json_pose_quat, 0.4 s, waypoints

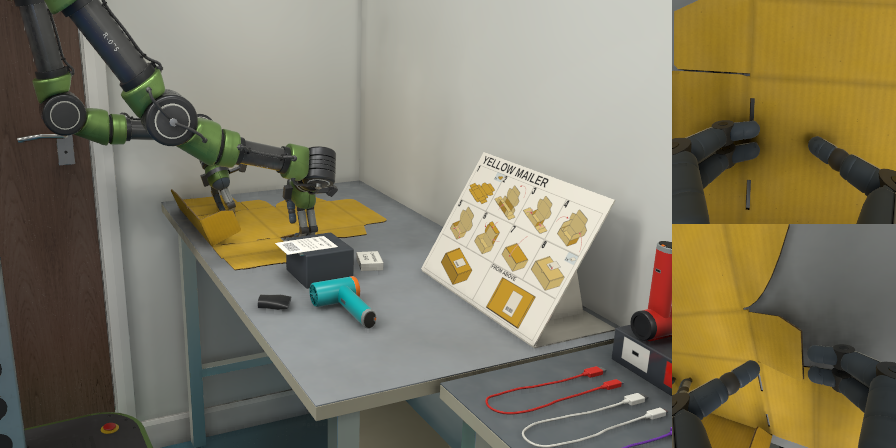R 597 -120 834, 1 32 -95, -3 -95 -32, 45, tips 0 -32 130, 12 30 130, -12 30 130. L 518 154 807, 27 2 -96, -6 -100 -4, 46, tips 0 32 130, 12 -31 131, -12 -31 130. Base. Camera -80 -1746 1429, 41 86 -31, 90 -43 0
{"right": {"position": [0.597, -0.120, 0.834], "rotation": [0.162, -0.987, 0.015, 0.000], "gripper": 0.045, "thumb": [0.000, -0.032, 0.130], "index": [0.012, 0.030, 0.130], "middle": [-0.012, 0.030, 0.130]}, "left": {"position": [0.518, 0.154, 0.807], "rotation": [0.016, -0.990, 0.032, -0.135], "gripper": 0.046, "thumb": [0.000, 0.032, 0.130], "index": [0.012, -0.031, 0.131], "middle": [-0.012, -0.031, 0.130]}, "base": [0.000, 0.000, 0.000]}

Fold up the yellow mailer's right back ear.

{"right": {"position": [0.608, -0.086, 0.835], "rotation": [0.135, -0.991, 0.015, 0.002], "gripper": 0.046, "index": [0.012, 0.031, 0.130], "middle": [-0.012, 0.031, 0.130]}, "left": {"position": [0.514, 0.154, 0.795], "rotation": [0.028, -0.990, 0.033, -0.131], "gripper": 0.057, "thumb": [0.000, 0.043, 0.134]}}
